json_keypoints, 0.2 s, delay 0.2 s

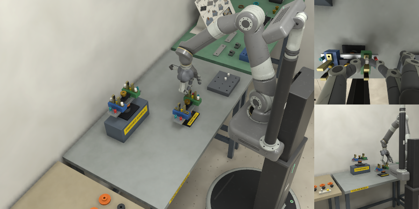R 500 27 156, 0 -5 -100, 12 -99 5, 7, tips 0 -16 175, 30 100 174, 0 15 177, -30 94 176. Base. Camera -394 1237 1494, 49 -53 -69, -77 -64 -6
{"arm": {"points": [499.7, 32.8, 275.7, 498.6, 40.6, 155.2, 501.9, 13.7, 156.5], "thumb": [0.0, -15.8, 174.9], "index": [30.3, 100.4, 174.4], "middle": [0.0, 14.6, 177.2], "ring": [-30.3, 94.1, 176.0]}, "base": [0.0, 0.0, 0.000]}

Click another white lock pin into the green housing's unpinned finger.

{"arm": {"points": [499.4, 32.1, 267.3, 498.9, 36.3, 147.0, 501.3, 16.5, 147.9], "thumb": [0.0, 10.1, 162.0], "index": [30.3, 100.1, 174.5], "middle": [0.0, -25.4, 153.2], "ring": [-30.3, 94.3, 175.9]}}
